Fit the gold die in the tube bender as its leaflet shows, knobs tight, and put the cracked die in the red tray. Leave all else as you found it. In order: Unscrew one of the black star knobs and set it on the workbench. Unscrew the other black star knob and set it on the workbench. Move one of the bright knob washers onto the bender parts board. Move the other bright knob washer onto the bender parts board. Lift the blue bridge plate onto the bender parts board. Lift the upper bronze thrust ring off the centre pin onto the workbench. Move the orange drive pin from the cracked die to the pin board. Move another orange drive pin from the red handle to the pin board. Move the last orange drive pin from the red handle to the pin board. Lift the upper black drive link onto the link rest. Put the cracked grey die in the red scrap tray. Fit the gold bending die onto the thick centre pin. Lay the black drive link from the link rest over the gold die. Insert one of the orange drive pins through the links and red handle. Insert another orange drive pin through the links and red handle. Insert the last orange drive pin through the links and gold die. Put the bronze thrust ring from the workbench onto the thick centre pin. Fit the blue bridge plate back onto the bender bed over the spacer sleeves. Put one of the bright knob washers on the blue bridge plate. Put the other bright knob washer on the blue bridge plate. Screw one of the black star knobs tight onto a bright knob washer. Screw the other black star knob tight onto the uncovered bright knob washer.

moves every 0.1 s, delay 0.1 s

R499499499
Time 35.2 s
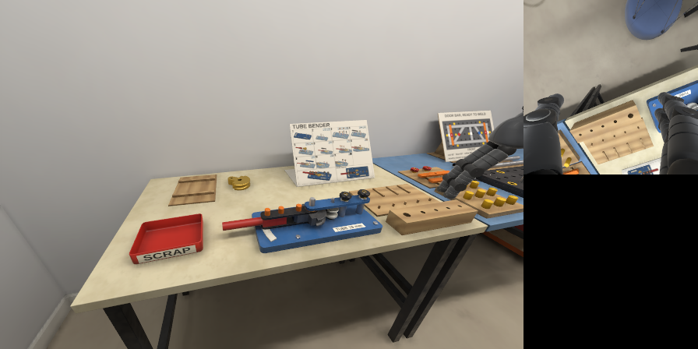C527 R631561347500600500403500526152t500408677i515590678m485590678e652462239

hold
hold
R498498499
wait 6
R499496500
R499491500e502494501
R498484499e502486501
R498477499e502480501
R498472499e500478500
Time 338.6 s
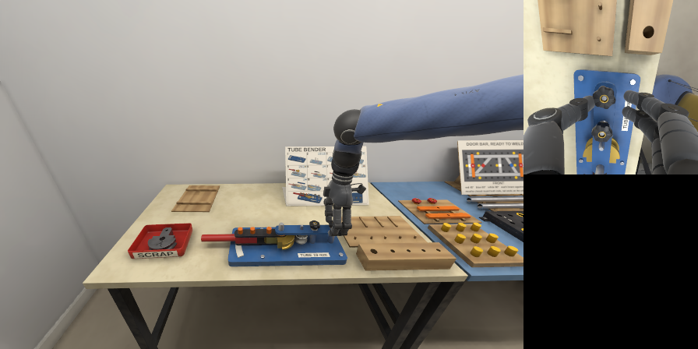C527 R562619388500600500503500400046t500462677i515531678m485531678e637500315

R499495509t500503500
Rt500505500
R497498500t500505499
hold
Rt500505500i500497501m500496500
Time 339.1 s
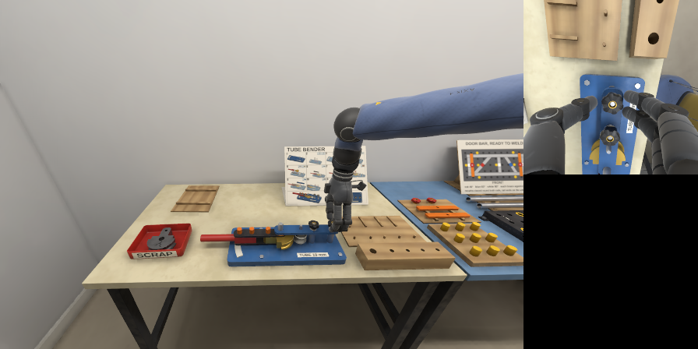C527 R563618391500600500502500400042t500467677i515531678m485531678e635500316

R498499501500503500500t500512500i500489500m500488500
R496498502500506500500t500505500i500496500m500496500
R496498502500506500500t500505498i500495498m500495498
R496498502501505500500t500510495i500490496m500490496e497500502
R497498501501507500500t500519492i500482494m500483494
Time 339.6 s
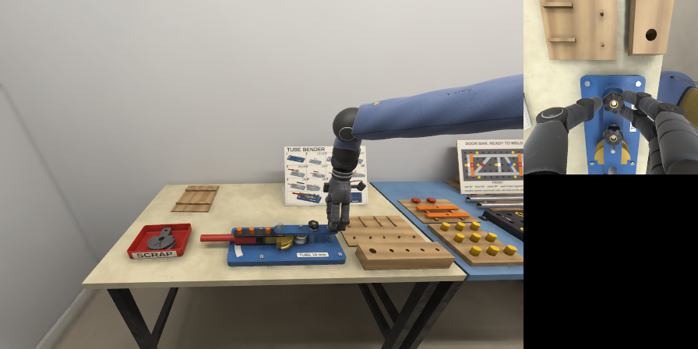C527 R562618392500600500495500400029t500475676i515528678m485526678e635501316

R498497501500511500500t500518493i500481494m500482494
R498497501500518500500t500519493i500479494m500482494
R498497501501524500500i500479493
R498497501501522500500
R498497501500518500500e498497500
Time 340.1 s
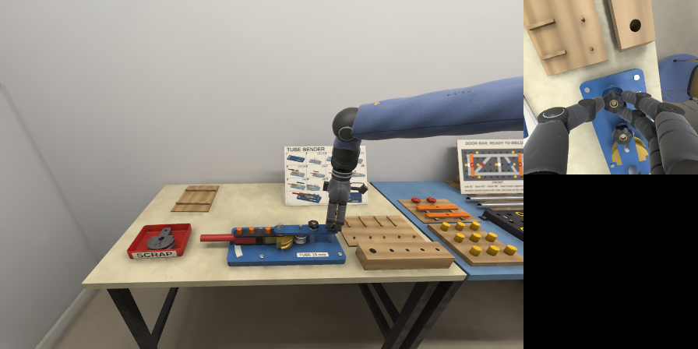C527 R562618392500600500467500406024t500479675i515527678m485524677e635502317

R498497501500519500500e494488498
R498497501501524500500
R498497500501527500500e503503500
R498497500500527501500
R497497500500527500500
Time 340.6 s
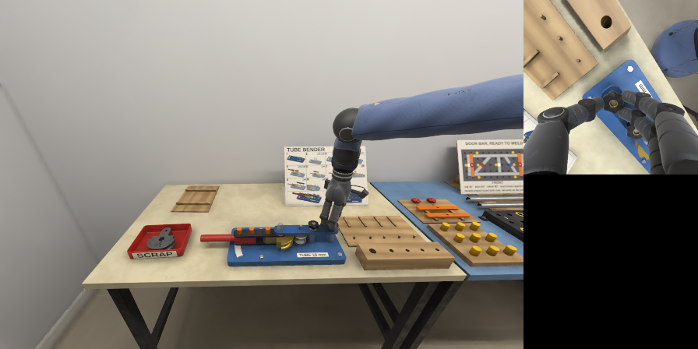C527 R563619392500600500432500426024t500478675i515526678m485523677e634501316

R497497500500527500500e503507501
R497498500501527500500e498496499
R497497500501528500500e497492498
R497497500500528500500
R497498500500527501500e504506500
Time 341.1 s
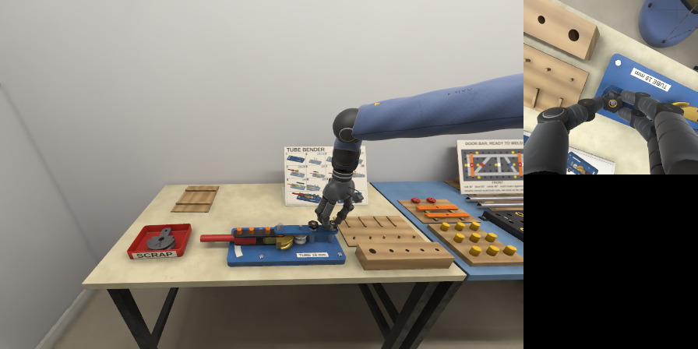C527 R563619391501600500406501467024t500477676i515525678m485522677e634500316

R497498500501527501500t500521491i500482494m500486495
R497497500501528501500
R497498500500528501500e502505501
R496498500500527501500e496493499
R496497500500527500500e496493499
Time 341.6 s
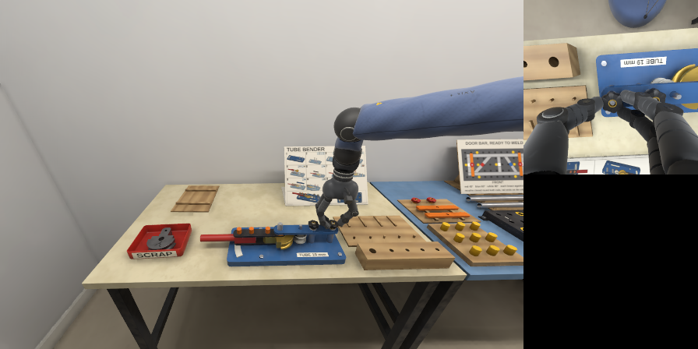C527 R563618391500600500401500515024t500476676i515525678m485522677e636502316

R496497499501527500500e501502500
R496498499501528501500e505508501
R496498499501527501500
R496498500500521501500
R496498500500515500500
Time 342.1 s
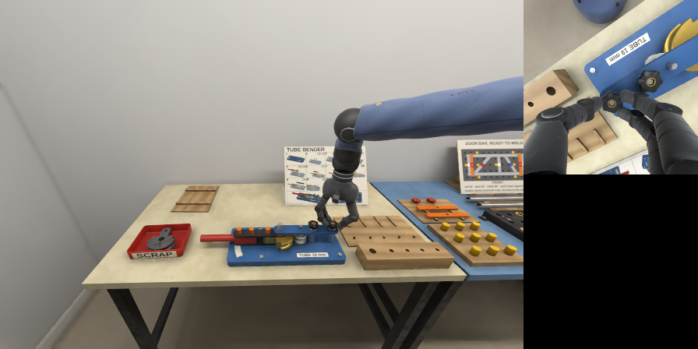C527 R563619390500600500419500558024t500476676i515524678m485521677e635502316

R498499499500498500500
hold
hold
hold
hold
R498498499501503500500
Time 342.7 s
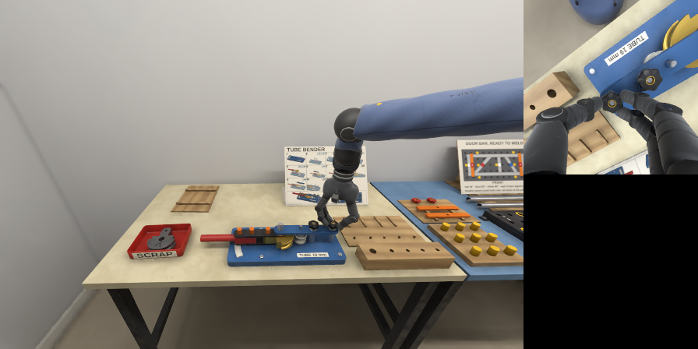C527 R563619390501600500419501559024t500476676i515524678m485521677e636503316

R498498499501506500500
R498499499500505500500
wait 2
R498498499t500512496i500492497m500493498
R498497499t500501500i500499500m500499500
R497497500t500498500i500501500m500501500
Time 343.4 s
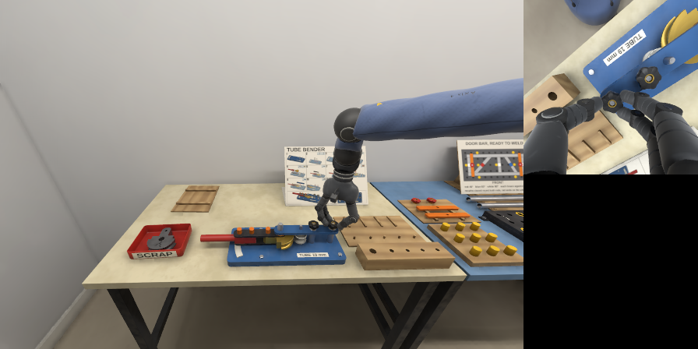C527 R563619390501600500422501563025t500476676i515524678m485522677e636503316

R497495500t500497500i500502500m500502500e498497500
R497488499t500497500i500504500m500504500e495486496
R498480499t500493500i500508500m500509500e491476492
R499475499t500484500i500515500m500517500e493478491
R500473498t500477500i500522500m500524500e497484491
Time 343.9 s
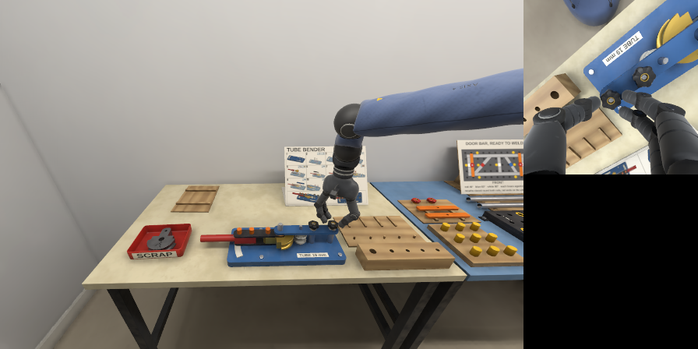C527 R563615390501600500423500563035t500470676i515529678m485526678e634497314

R500465493t500475500i500525500m500527500e501483486
R500455484e504479479
R501454467500500500500m500511500e513479471
R502462456e519481466
R503481460500500500500e514484471
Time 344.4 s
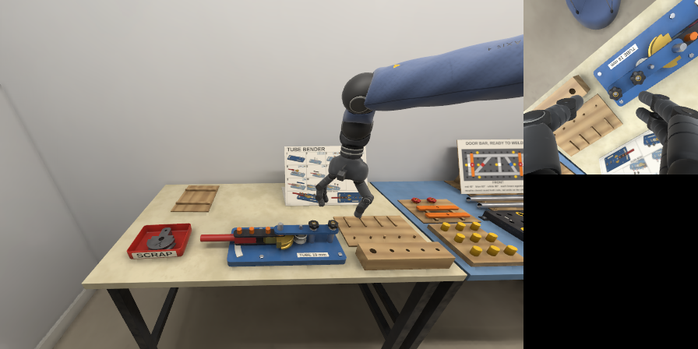C527 R563595383500600501423500563093t500441676i515557678m485557678e636486304

R502498472e506486480
R500505486e501492490
hold
hold
R498498499
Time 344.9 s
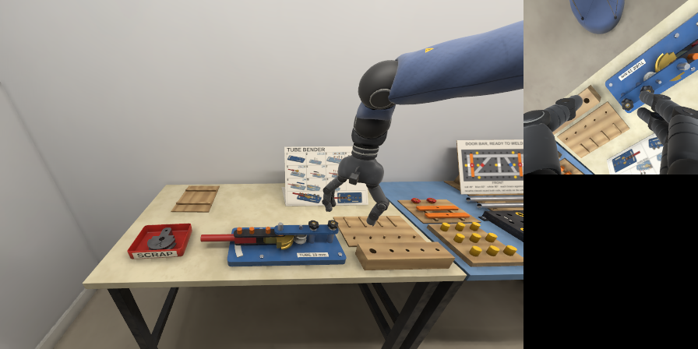C527 R565592371500600501423500563095t500441676i515558678m485558678e639479294

hold
hold
hold
hold
hold
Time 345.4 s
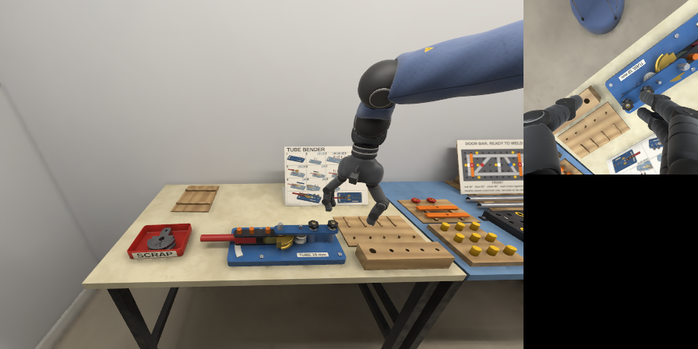C527 R565592371500600500423500563095t500441676i515558678m485558678e639479294

hold
hold
hold
hold
hold
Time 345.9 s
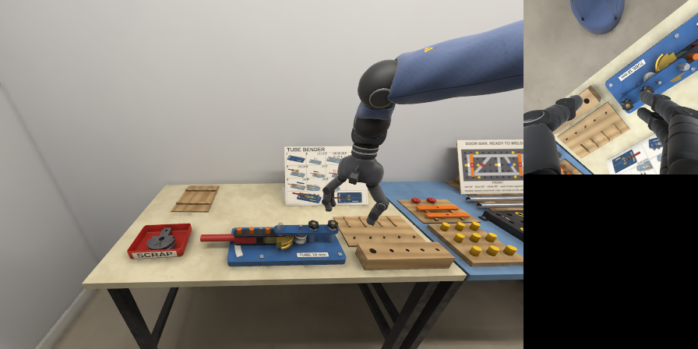C527 R565592371500600500423500563095t500441676i515558678m485558678e639479294

done
